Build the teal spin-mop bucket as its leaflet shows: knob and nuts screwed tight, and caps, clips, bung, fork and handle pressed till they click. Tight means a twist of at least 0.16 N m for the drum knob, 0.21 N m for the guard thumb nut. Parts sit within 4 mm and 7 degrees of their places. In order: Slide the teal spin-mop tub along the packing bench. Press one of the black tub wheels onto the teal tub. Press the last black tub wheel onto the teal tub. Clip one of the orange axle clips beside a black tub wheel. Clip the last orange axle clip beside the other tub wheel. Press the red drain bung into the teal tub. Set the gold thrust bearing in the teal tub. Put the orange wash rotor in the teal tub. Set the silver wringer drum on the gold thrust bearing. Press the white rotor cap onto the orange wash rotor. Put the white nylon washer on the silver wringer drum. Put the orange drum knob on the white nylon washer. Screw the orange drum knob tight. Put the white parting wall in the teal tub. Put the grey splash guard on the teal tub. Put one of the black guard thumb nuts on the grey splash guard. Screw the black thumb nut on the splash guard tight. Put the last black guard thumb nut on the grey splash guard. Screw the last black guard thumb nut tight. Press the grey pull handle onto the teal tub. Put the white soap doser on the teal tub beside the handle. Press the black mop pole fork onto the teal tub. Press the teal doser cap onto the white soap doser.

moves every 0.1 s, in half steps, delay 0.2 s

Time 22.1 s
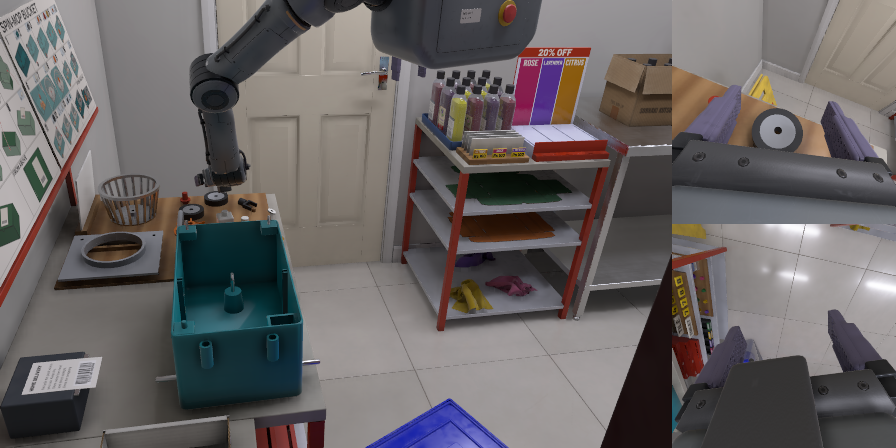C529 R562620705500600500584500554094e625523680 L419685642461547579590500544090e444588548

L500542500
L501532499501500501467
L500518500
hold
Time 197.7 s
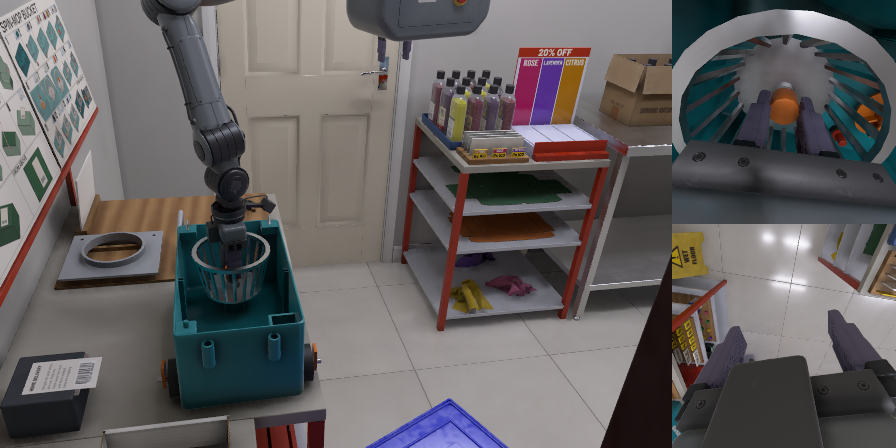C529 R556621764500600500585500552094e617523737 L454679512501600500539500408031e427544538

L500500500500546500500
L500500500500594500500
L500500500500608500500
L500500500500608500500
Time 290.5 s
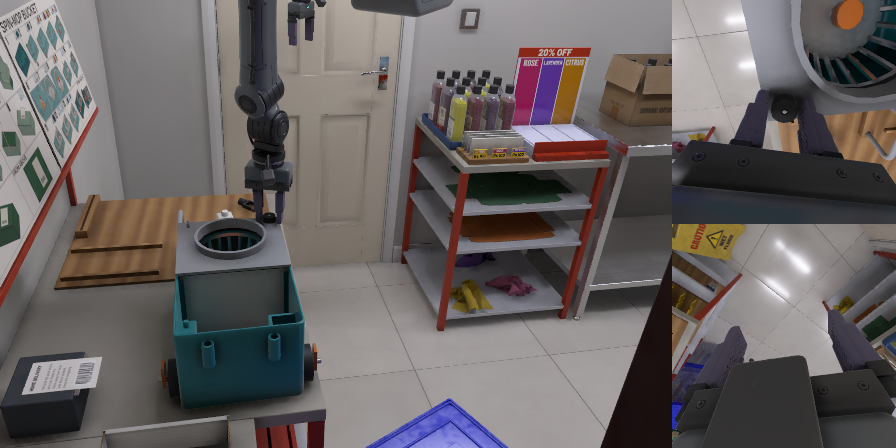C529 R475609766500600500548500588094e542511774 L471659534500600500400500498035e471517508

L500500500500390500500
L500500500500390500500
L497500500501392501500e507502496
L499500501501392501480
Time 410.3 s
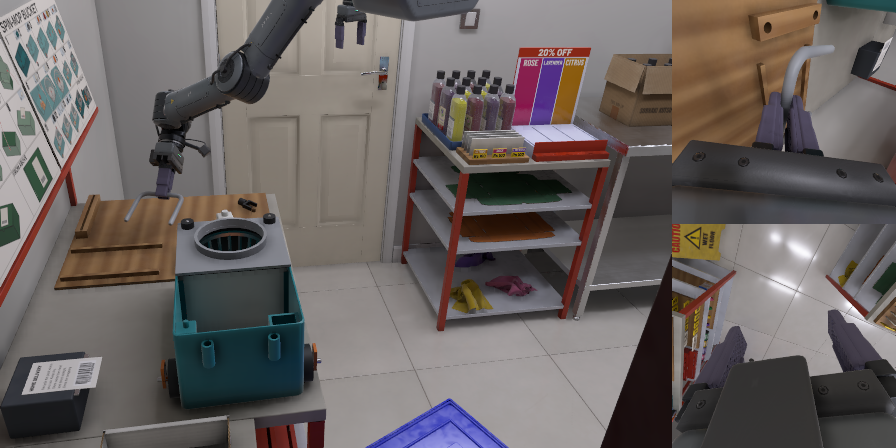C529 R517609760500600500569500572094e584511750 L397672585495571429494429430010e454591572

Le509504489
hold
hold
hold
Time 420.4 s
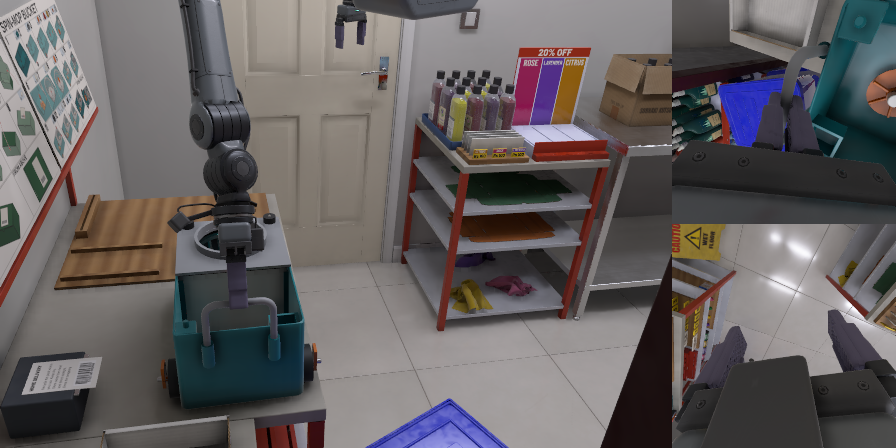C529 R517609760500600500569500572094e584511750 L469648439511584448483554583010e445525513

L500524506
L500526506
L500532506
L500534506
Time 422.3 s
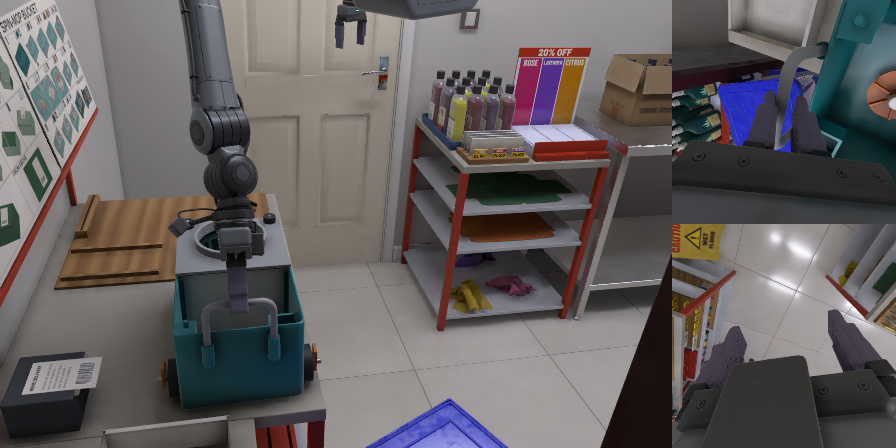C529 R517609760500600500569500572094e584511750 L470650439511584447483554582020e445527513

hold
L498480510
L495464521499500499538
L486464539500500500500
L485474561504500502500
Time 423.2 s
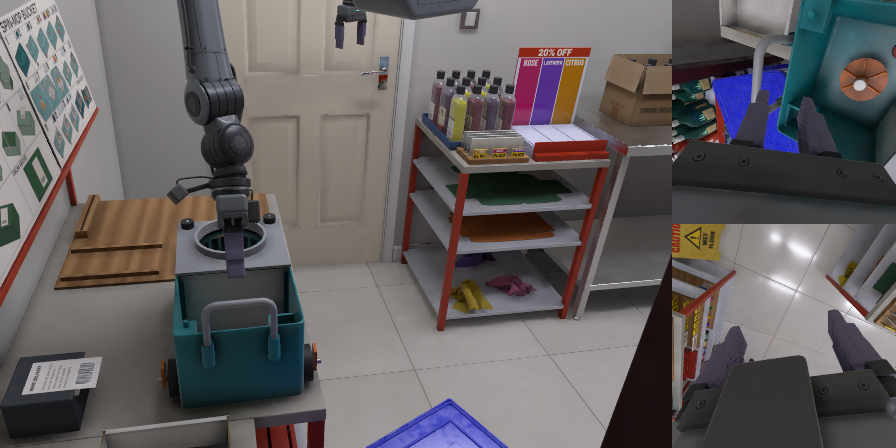C529 R517609760500600500569500572094e584511750 L466642456511586450482551584041e442513515

L474510606513496502500
L476510608511498503500
L479512605511498503500
L477512604514496504500
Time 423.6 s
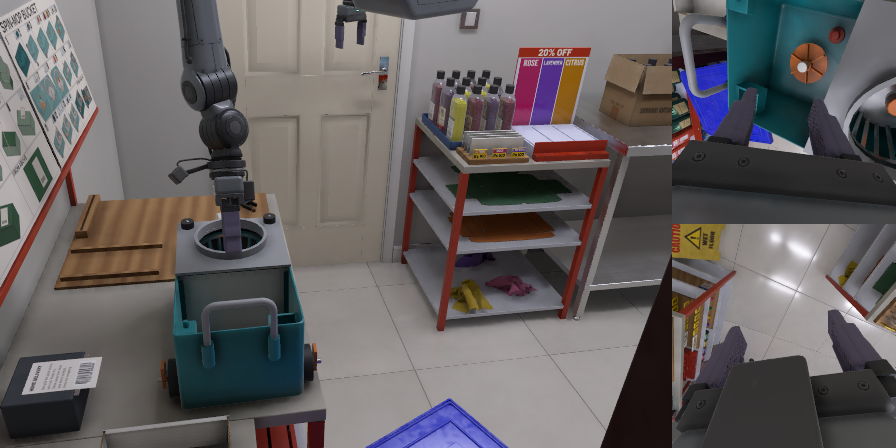C529 R517609760500600500569500572094e584511750 L461645480510591459479542588058e441507517

L473510605514496504500
L476510605513498502500
L479510602513498502500
L479510594511498503500
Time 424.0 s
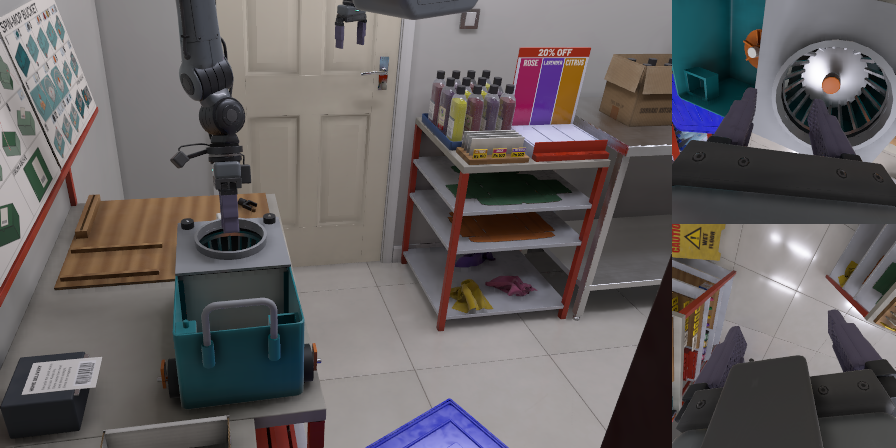C529 R517609760500600500569500572094e584511750 L455647504508595468476532591058e441505517

L480512585510498502500
L481514581510498502500
L480516582510498502500
L479520588511498503500
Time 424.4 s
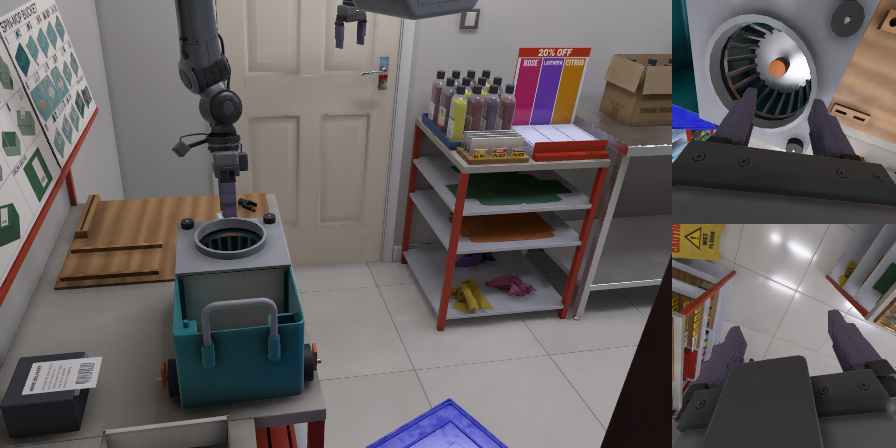C529 R517609760500600500569500572094e584511750 L451649525507597477474524593058e441509517

L481526584510498505500
L481530581508498503500
L480536585510498502500
L478542592511496503500
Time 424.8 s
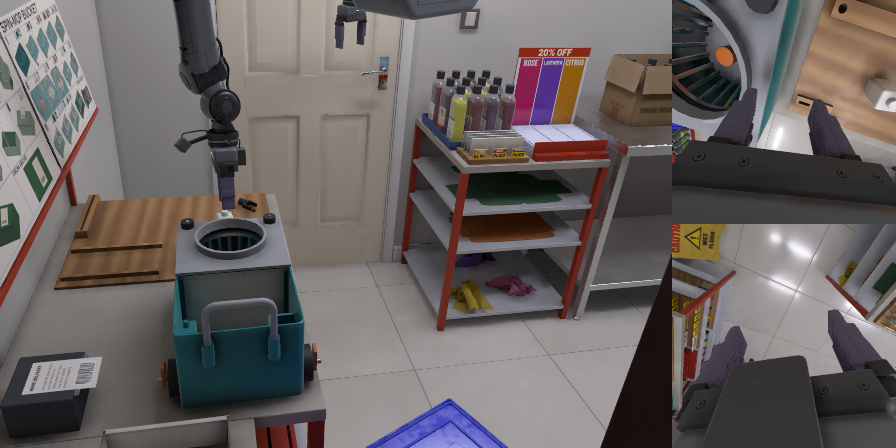C529 R517609760500600500569500572094e584511750 L447654543504599484472517595058e440518517

L479544597511496503500
L478544598511498503500
L478544595511498503500
L479542588511498503500e494566532
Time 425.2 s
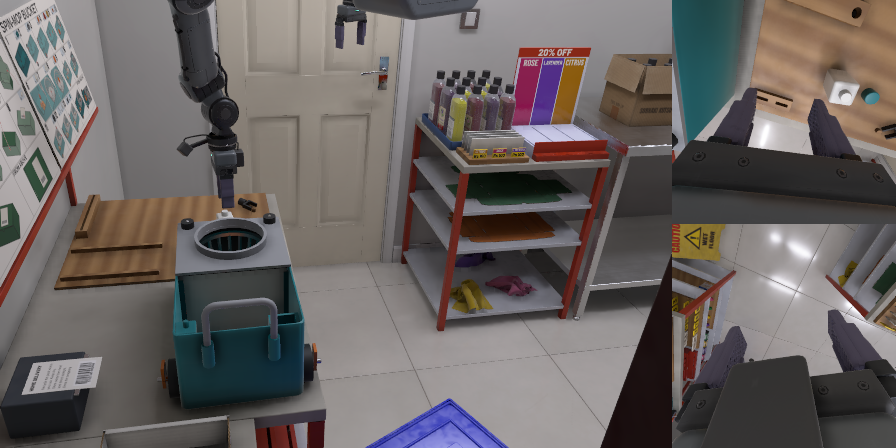C529 R517609760500600500569500572094e584511750 L442663564503600492470508595058e439534520

L483532571508498503500
L487520549505500503500
L494510524
L498504507501500501500
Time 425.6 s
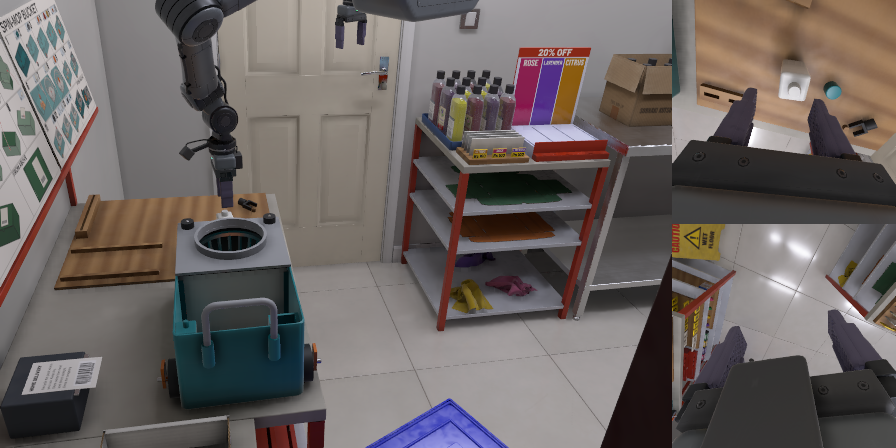C529 R517609760500600500569500572094e584511750 L438672582501600499468501595058e438549527

hold
hold
hold
L499520499500496500500
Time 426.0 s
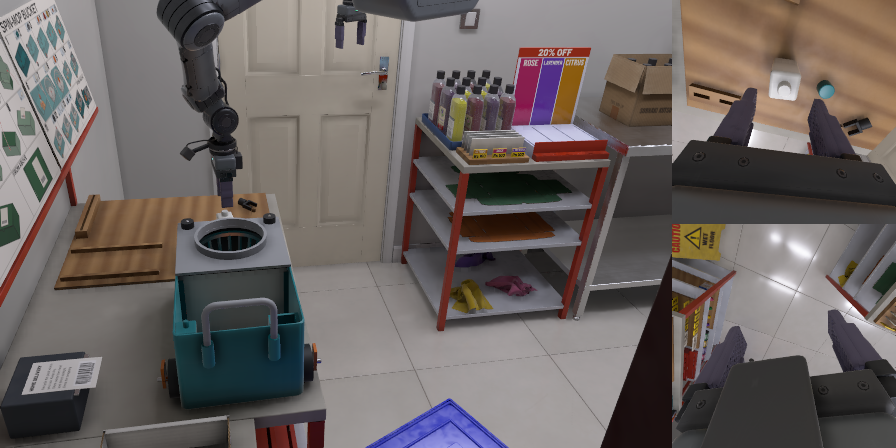C529 R517609760500600500569500572094e584511750 L438672584500600500468500595058e438551528

L499540499500494500500
L500548500500492500500
L497548500500492500500
L499544499500492500500
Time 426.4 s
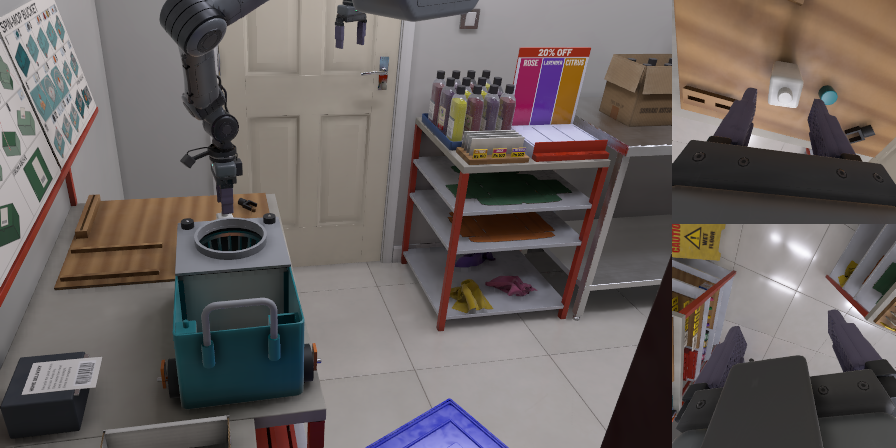C529 R517609760500600500569500572094e584511750 L438678584500600500466500594058e439554529

L499534499500494500476
L499518499
L499504501
hold
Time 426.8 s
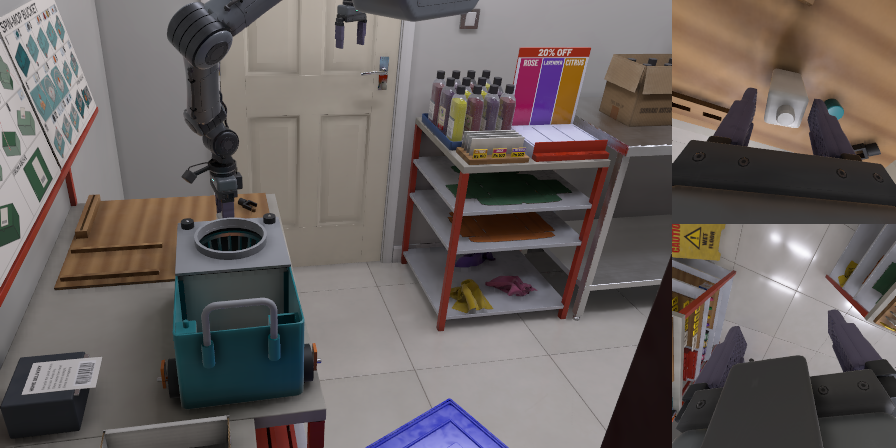C529 R517609760500600500569500572094e584511750 L437687584500600500461500592058e441561532

hold
hold
hold
hold
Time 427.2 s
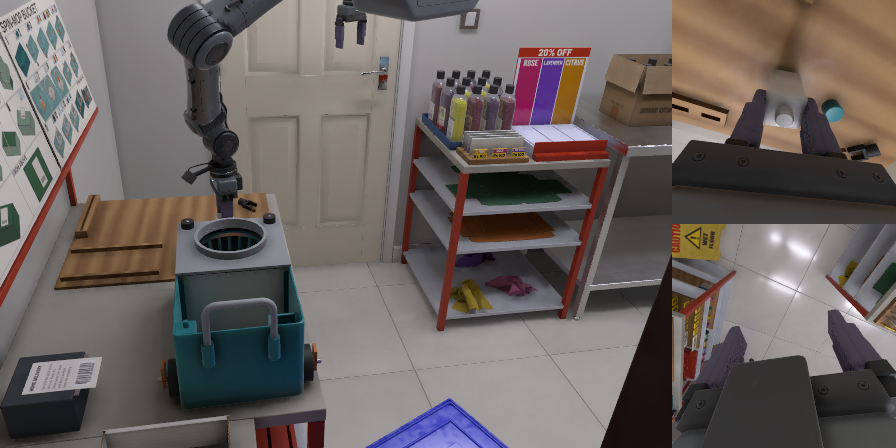C529 R517609760500600500569500572094e584511750 L437687584500600500461500592039e441561532

hold
L502478496500502500500
L505454488500504500500
L512440468500512500500
L521436449500520500500
L525432435500524500500
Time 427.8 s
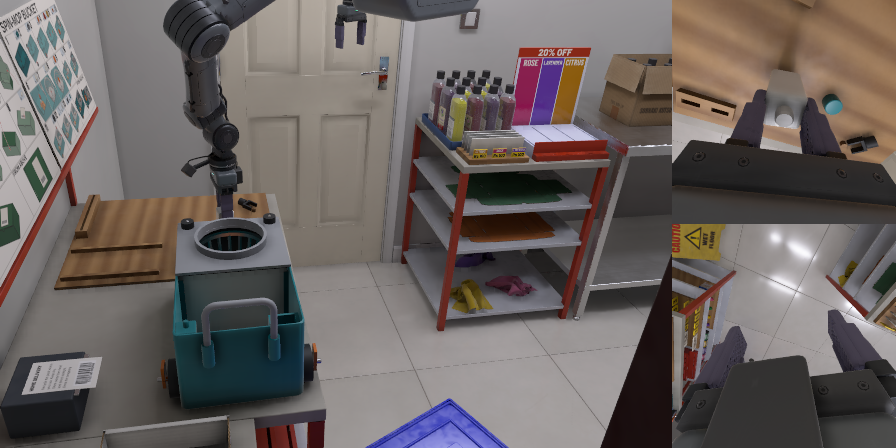C529 R517609760500600500569500572094e584511750 L438680582500600500463500593039e440557530

L528428429500528497500
L530426428500528497500
L528426429500528500500
L528426429500528500500
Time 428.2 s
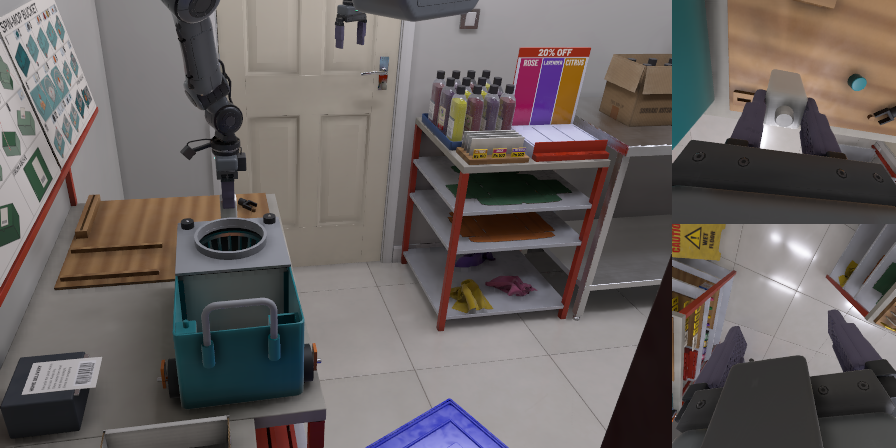C529 R517609760500600500569500572094e584511750 L444664567500600500482500598039e439538521

L529428431500528500500
L528434435500526500500
L523442439500524500500
L523452442501524499500
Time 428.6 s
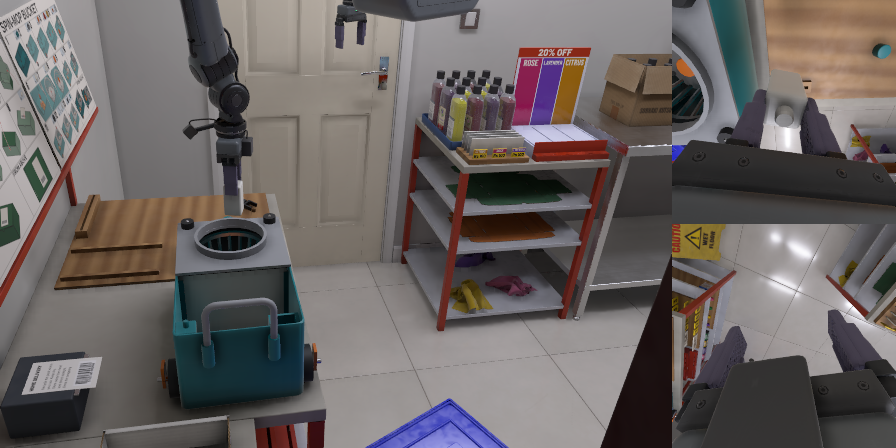C529 R517609760500600500569500572094e584511750 L450648551500600500504500600039e440513517

L523460439501524499500
L528470432500526500500e511452506
L531478424500530500500e510466505
L532484415500532500500
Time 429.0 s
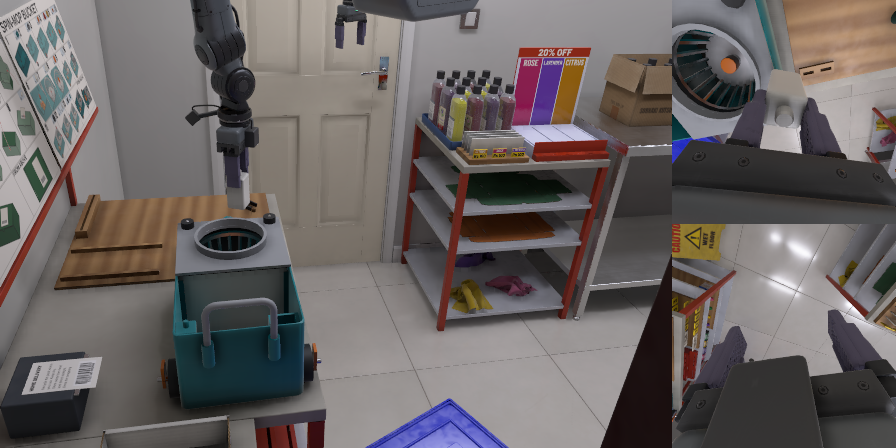C529 R517609760500600500569500572094e584511750 L455638537500600500523500597039e442496519

L536486409500534500500
L538486407500536500500
L538488407500538500500
L536488406500538500500
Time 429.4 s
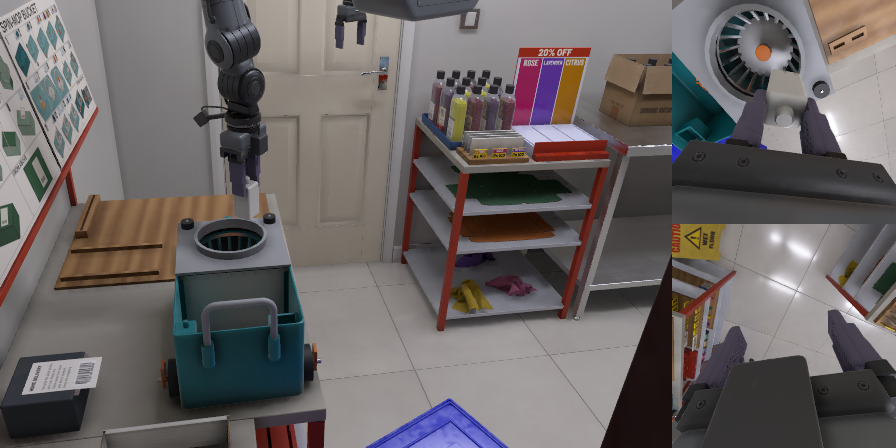C529 R517609760500600500569500572094e584511750 L463634518500600500546500589039e444491520

L536488406500536500500
L538488407500536500500
L538488407499536501500
L538488407499536501500
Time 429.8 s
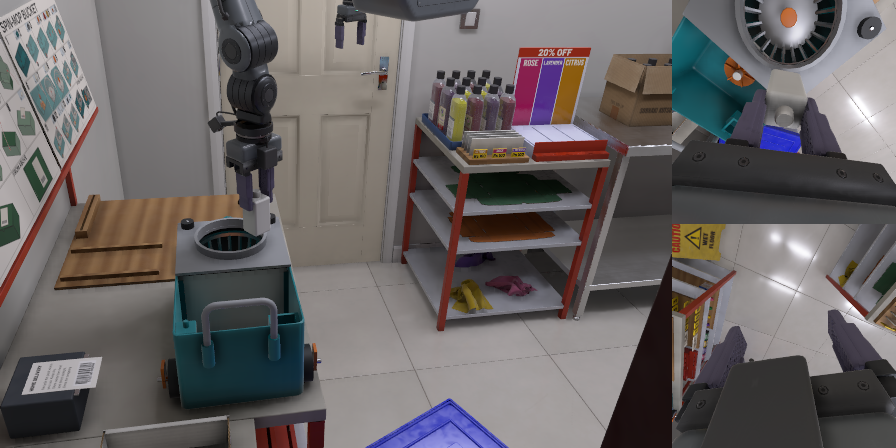C529 R517609760500600500569500572094e584511750 L470631497500600501570499572039e443494519

L536488409500538500500
L536488409500538500500
L536490406500536500500
L535502407499534501500
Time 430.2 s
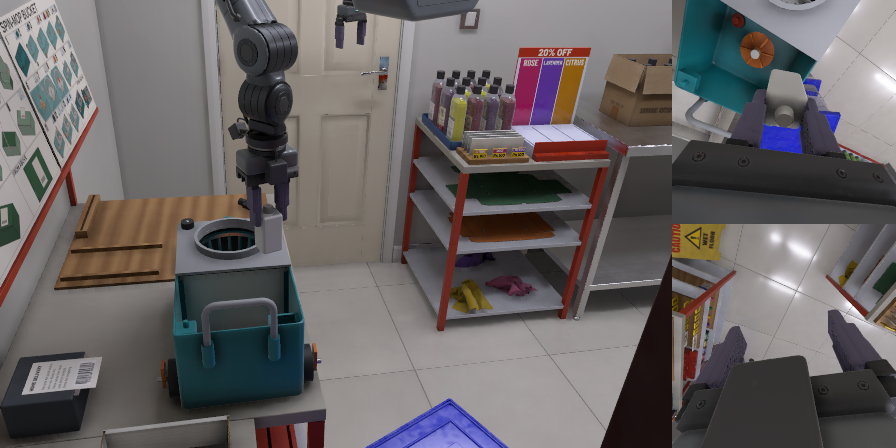C529 R517609760500600500569500572094e584511750 L478628476500600500587500548039e443504516

L533516417499532501500
L524540443500522500500e534580478
L513562470500512500500
L506568486
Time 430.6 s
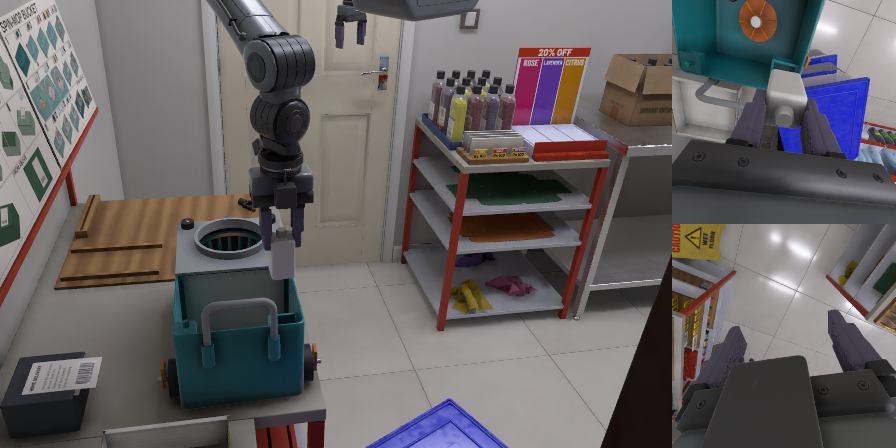C529 R517609760500600500569500572094e584511750 L486630457501600501597499525039e447524511

L500568500
L497556500
L497544500
L499524501
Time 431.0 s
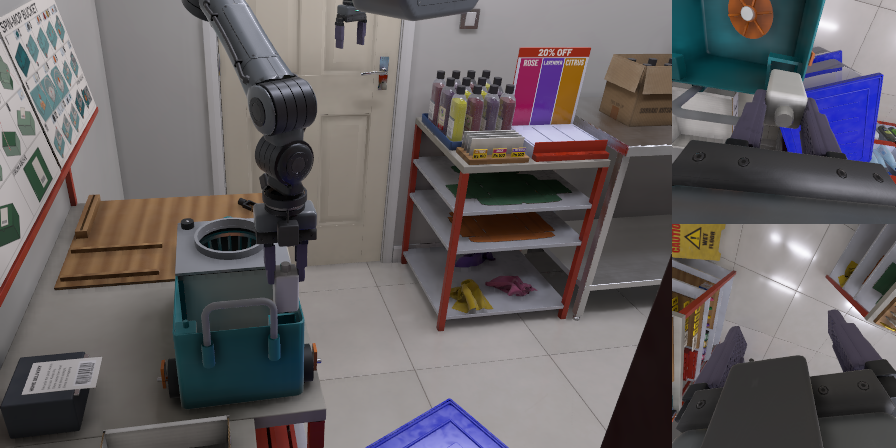C529 R517609760500600500569500572094e584511750 L487644455501600501598499521039e453535508

hold
L500500500
hold
L500500500499500499500
L497500500495502494500
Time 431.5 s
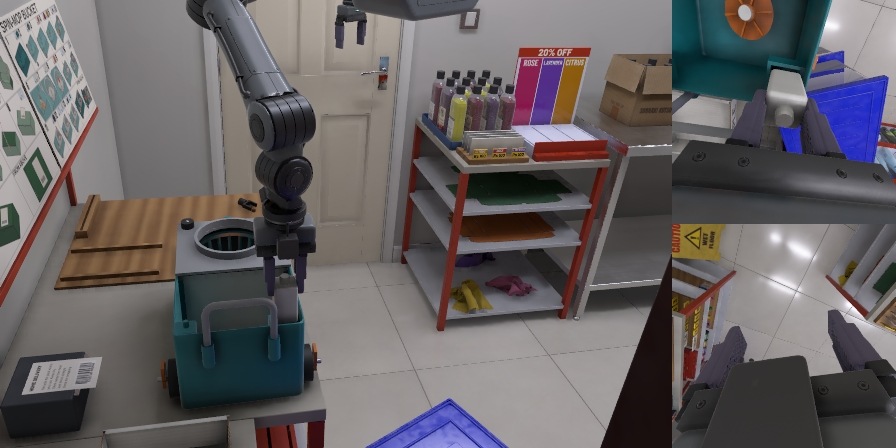C529 R517609760500600500569500572094e584511750 L487649455500600500598500522039e455538507

L493500501492502488500
L490500504491500484500
L493500504491500484500
L494502503491500487500
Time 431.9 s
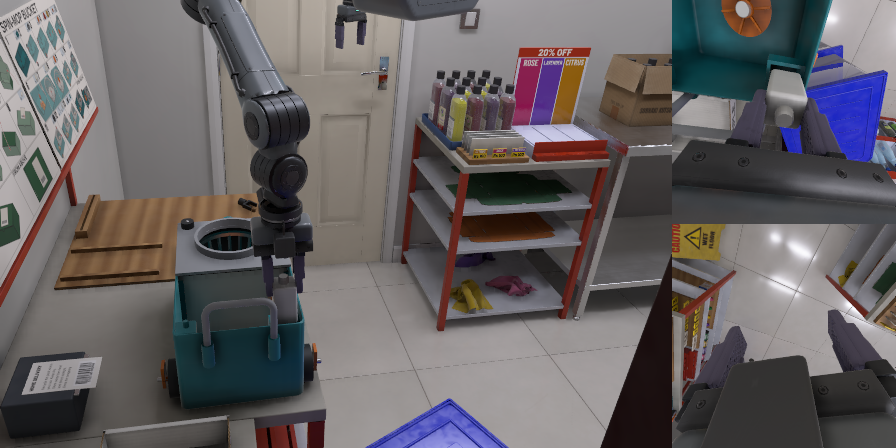C529 R517609760500600500569500572094e584511750 L486649455505600497598496521039e452536509

L494500503492500488500
L497500503495500491500
hold
hold
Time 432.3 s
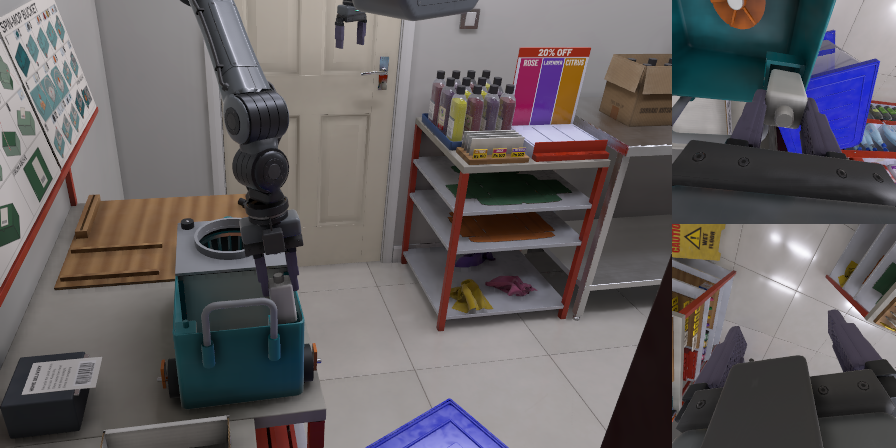C529 R517609760500600500569500572094e584511750 L485649456515598490597487521039e448529511

hold
hold
L500502500
L500504500501500501500
L500506500
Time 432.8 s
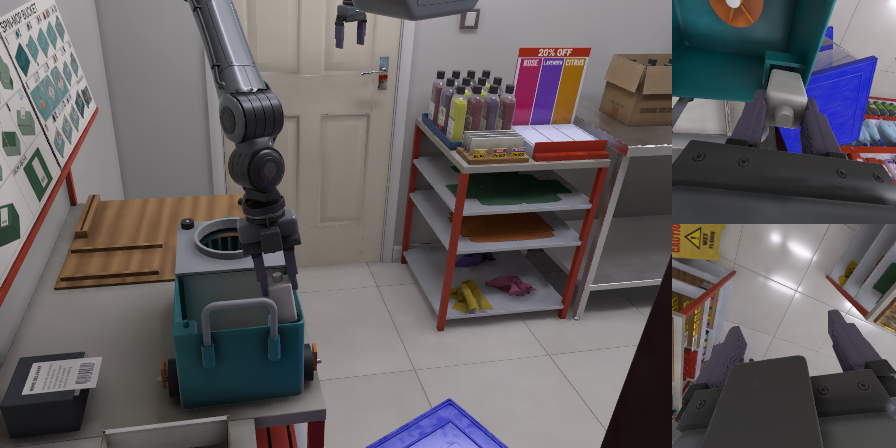C529 R517609760500600500569500572094e584511750 L484649456517598489597486522039e447529511

L500506500
L494504503
L493502504
L497502500503500503500
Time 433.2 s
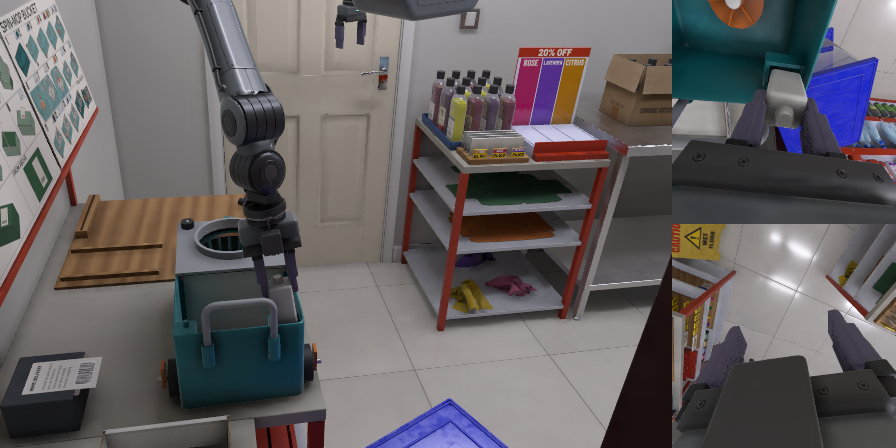C529 R517609760500600500569500572094e584511750 L485651456516598490597486522039e448530511

L501502499505500509500
L503502497505500509500
L501502499505500509500
L503504497505500509500
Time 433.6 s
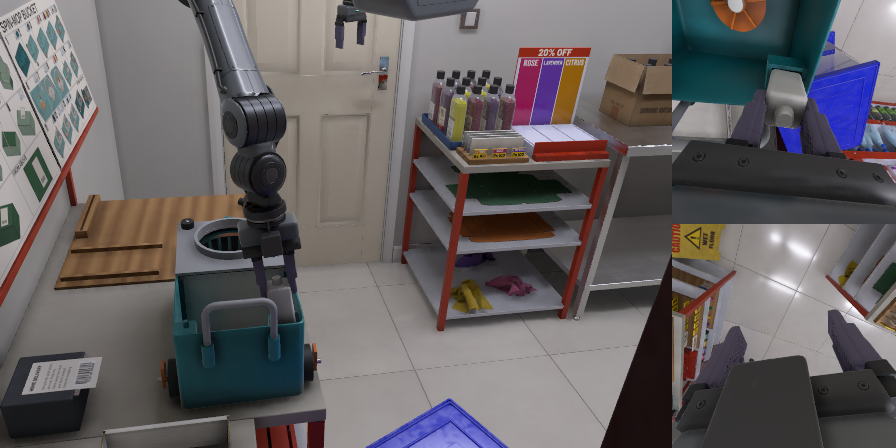C529 R517609760500600500569500572094e584511750 L484651456513599492597489521039e449531510

L503504497505500509500
L503502497505500509500
L503502497505500509500
L503502497505502509500
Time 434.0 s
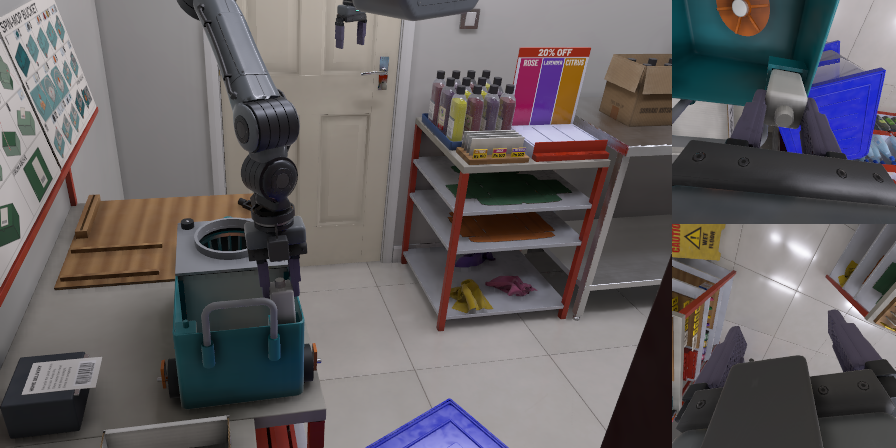C529 R517609760500600500569500572094e584511750 L485652455507600496598494521039e452536509

L503502497504502507500
L501504499504500504500
L501506499
L501506499
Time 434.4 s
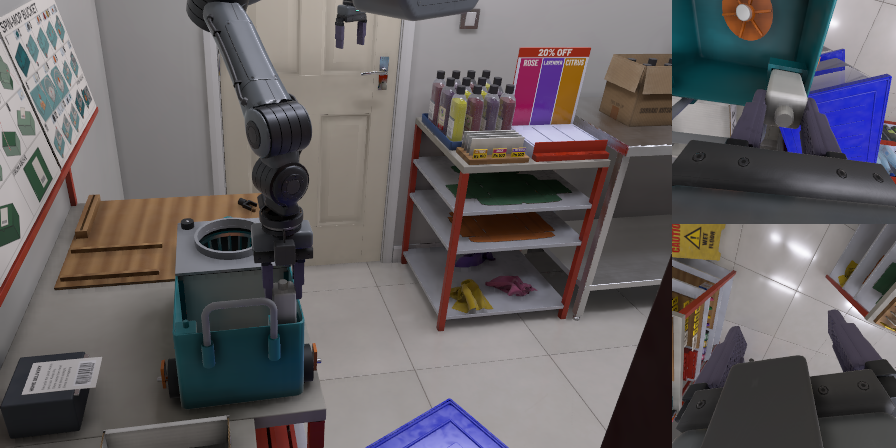C529 R517609760500600500569500572094e584511750 L486652455501600500598499520039e456540507

L501508499
L501508499
L501508499
L500508500
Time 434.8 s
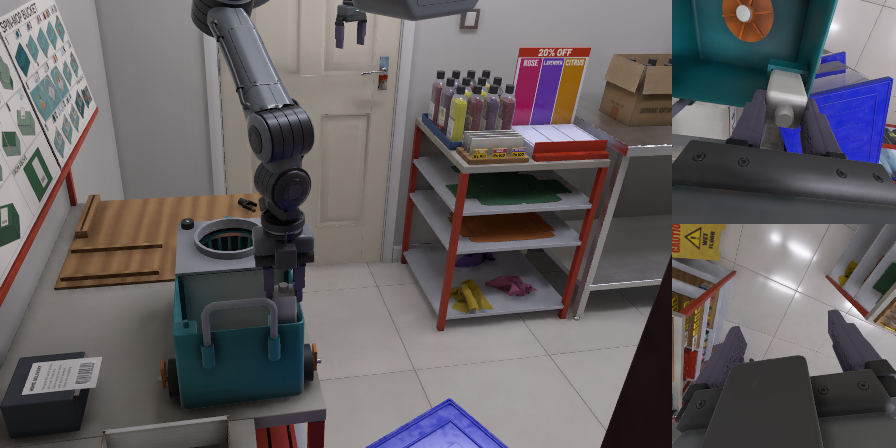C529 R517609760500600500569500572094e584511750 L486654454500600501598500521039e457542507

L500510500
L500510500
L501510501
L500510500
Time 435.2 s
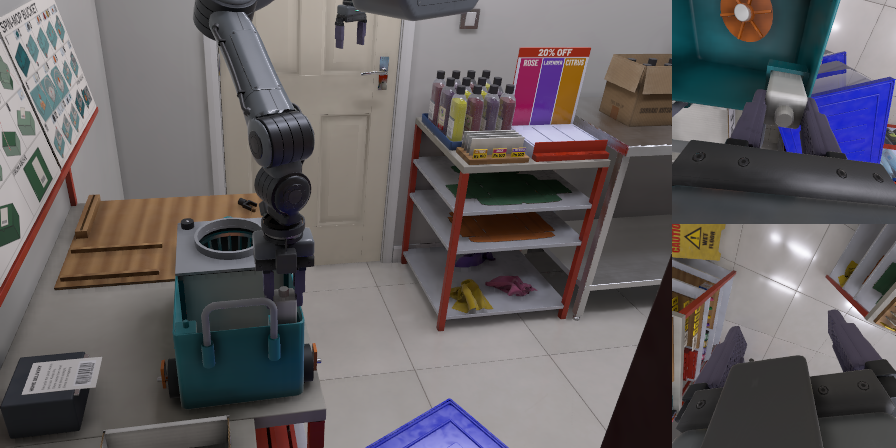C529 R517609760500600500569500572094e584511750 L486656454500600501598500520039e458543507

L500510500
L501510499
L500508500
L500504500
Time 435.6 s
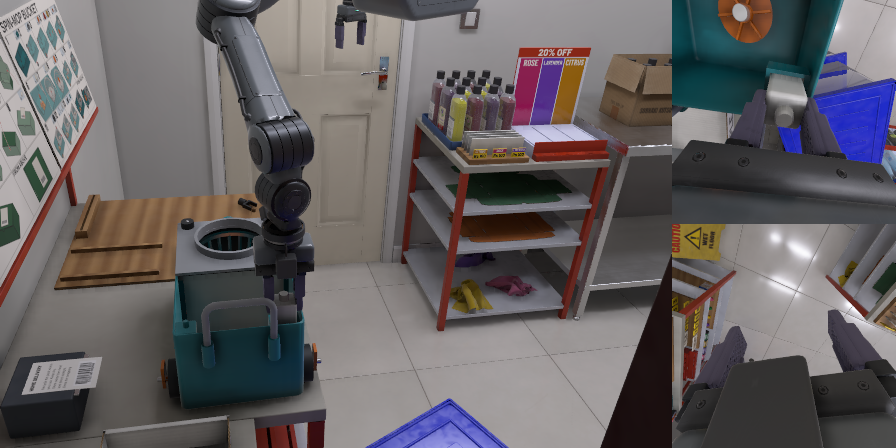C529 R517609760500600500569500572094e584511750 L486658454500600501598499521039e459544507

hold
hold
L500500500500500500510
hold
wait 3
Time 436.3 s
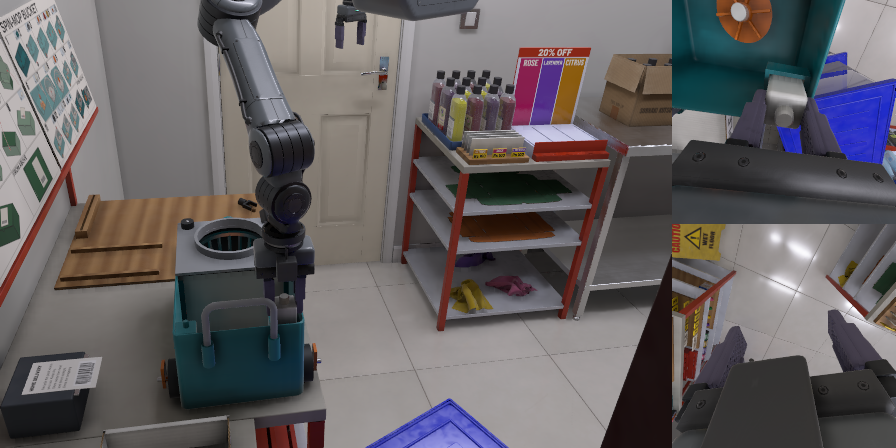C529 R517609760500600500569500572094e584511750 L486659454500600501598500521039e459545507

hold
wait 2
L500486500
L499470501500500500503
L495460512501498501500
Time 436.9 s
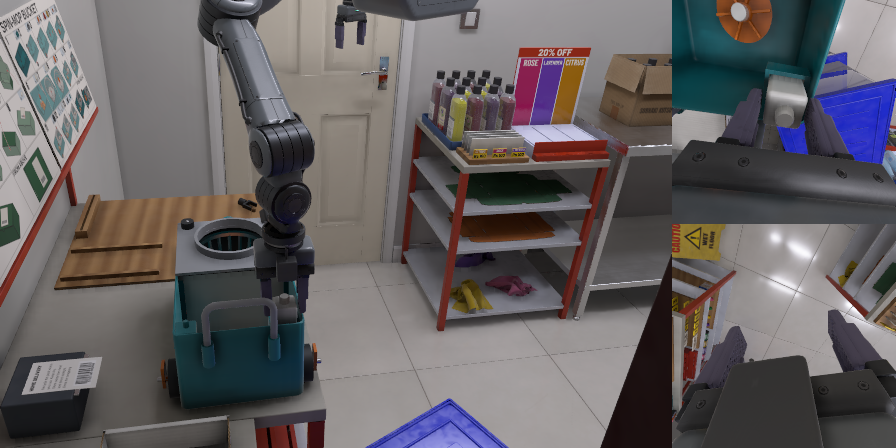C529 R517609760500600500569500572094e584511750 L486659454500600501598500521049e459545507

L493462531504496502500
L488478556507492502500
L484494576511488503500
L479502594514486504500
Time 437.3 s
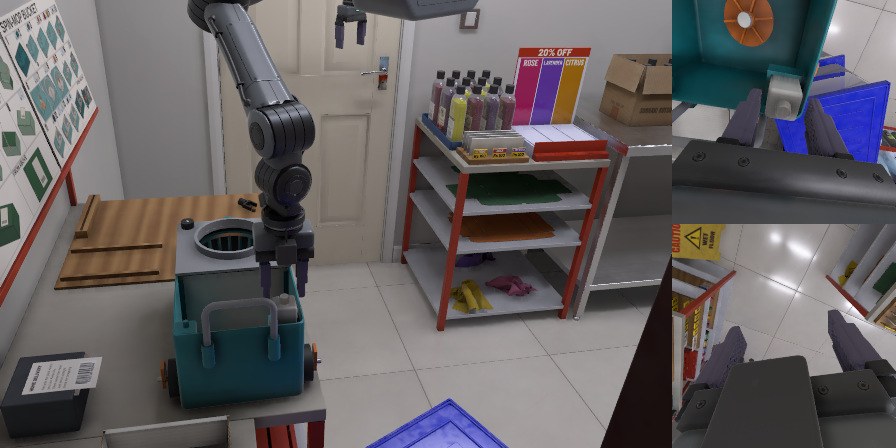C529 R517609760500600500569500572094e584511750 L486651458499600502598500522052e455539508

L477500604515486505500
L477500606515486505500
L479500605515486505500
L476500602514486506500
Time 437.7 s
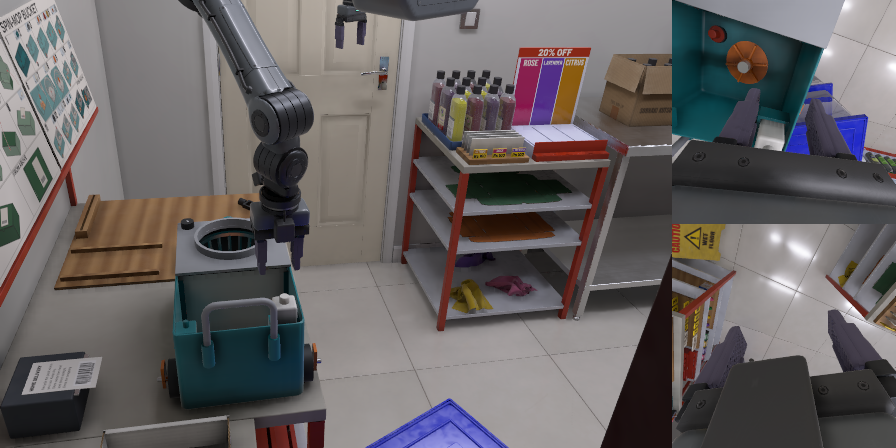C529 R517609760500600500569500572094e584511750 L481651477496599511595501532052e449531510

L479500597514486506500
L481500590512488505500
L481500578511488506500
L482500573511488506500
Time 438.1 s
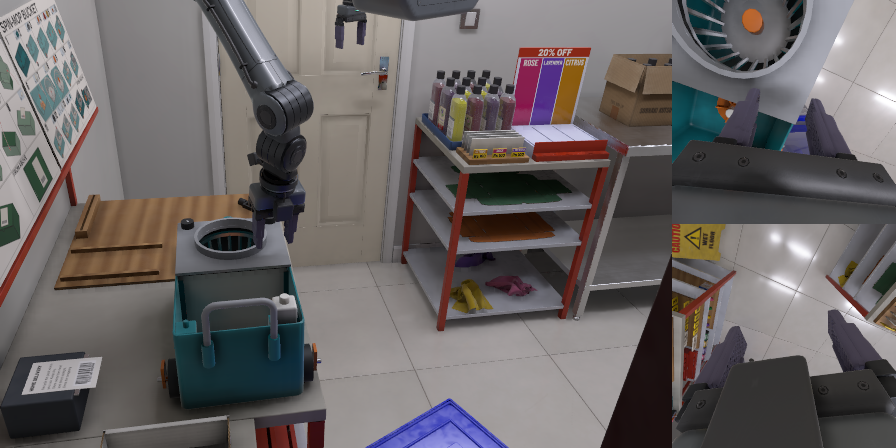C529 R517609760500600500569500572094e584511750 L477651500489597521591501542052e446525512

L485500570510490505500
L483500571510490505500
L482500573510490505500
L483500571508490506500
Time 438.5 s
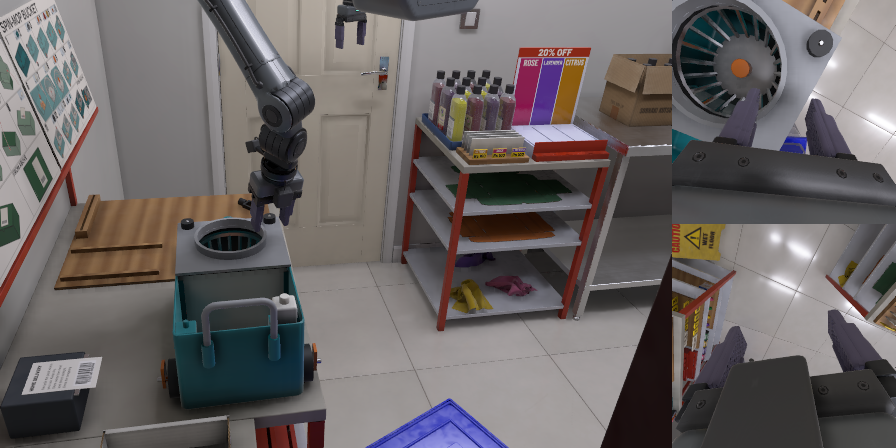C529 R517609760500600500569500572094e584511750 L473651517483595527587501550052e445524513

L483500568508490506500
L485504573511490506500
L483508577511490506500
L480518582509488508500
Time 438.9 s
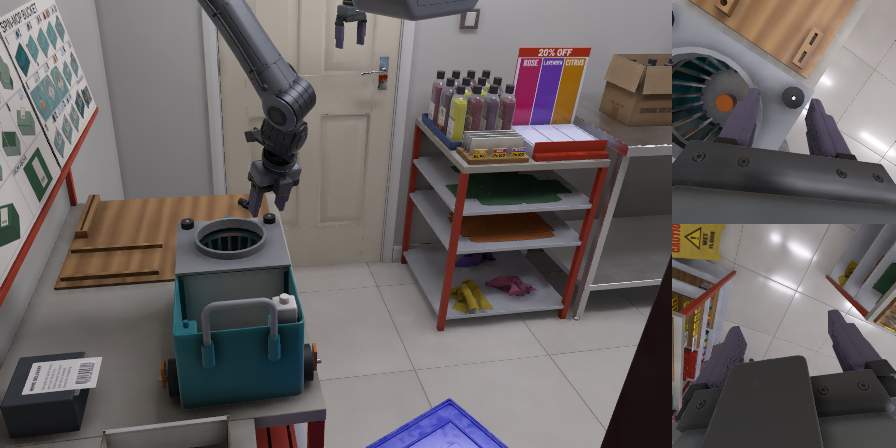C529 R517609760500600500569500572094e584511750 L470651533477592532582501557052e444525513

L480528585508488509500
L479536591511488509500
L476538594511486509500e510580518
L476538594509486510500
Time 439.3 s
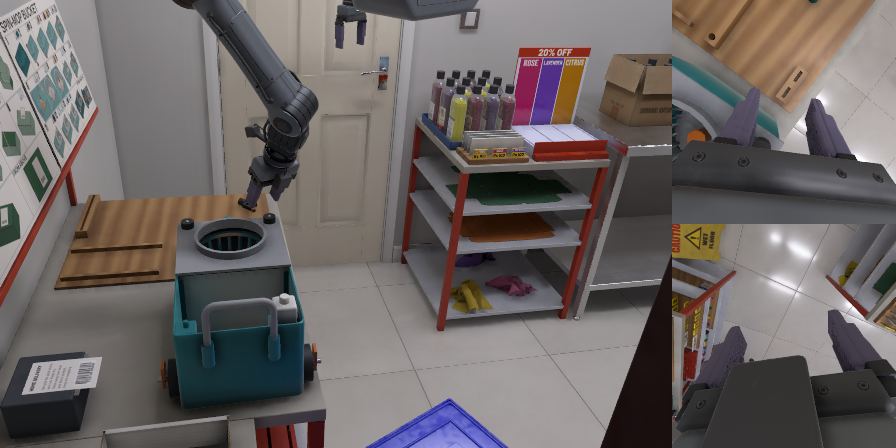C529 R517609760500600500569500572094e584511750 L466655552469588536577501564052e446533513

L476536596509486510500
L478538595509486510500
L478538595511486512500
L478538595508486512500
